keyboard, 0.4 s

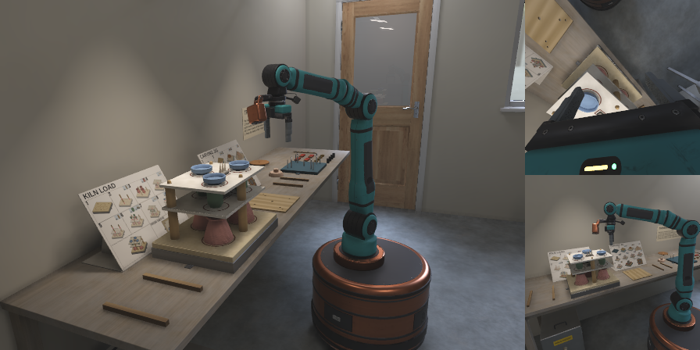R 50 246 1396, 0 100 0, 62 0 -78, 110. Base. Camera 648, -1 27 96, 100 3 0

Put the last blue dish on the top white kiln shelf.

> d22 r7 w13
